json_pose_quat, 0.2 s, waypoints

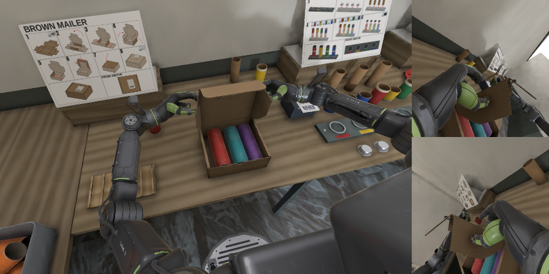R 566 -118 201, -30 95 0, 95 30 -3, 28, tips 15 17 124, 15 76 125, 6 44 74, -10 40 66, -21 39 60. L 574 117 202, -34 -94 1, -94 34 1, 44, tips 15 -17 124, 23 -76 125, 6 -76 125, -10 -40 66, -21 -39 60. Base. Camera 82 173 686, 58 -10 -81, -21 -98 -3
{"right": {"position": [0.566, -0.118, 0.201], "rotation": [0.577, -0.425, -0.565, -0.409], "gripper": 0.028, "thumb": [0.015, 0.017, 0.124], "index": [0.015, 0.076, 0.125], "middle": [0.006, 0.044, 0.074], "ring": [-0.010, 0.040, 0.066], "little": [-0.021, 0.039, 0.060]}, "left": {"position": [0.574, 0.117, 0.202], "rotation": [0.583, 0.407, -0.576, 0.404], "gripper": 0.044, "thumb": [0.015, -0.017, 0.124], "index": [0.023, -0.076, 0.125], "middle": [0.006, -0.076, 0.125], "ring": [-0.010, -0.040, 0.066], "little": [-0.021, -0.039, 0.060]}, "base": [0.000, 0.000, 0.000]}

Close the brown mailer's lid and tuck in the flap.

{"right": {"position": [0.554, -0.102, 0.198], "rotation": [0.572, -0.399, -0.591, -0.406], "thumb": [0.015, 0.018, 0.124], "ring": [-0.010, 0.040, 0.067]}, "left": {"position": [0.561, 0.102, 0.198], "rotation": [0.575, 0.384, -0.600, 0.402], "middle": [0.006, -0.077, 0.125], "ring": [-0.010, -0.041, 0.066]}}
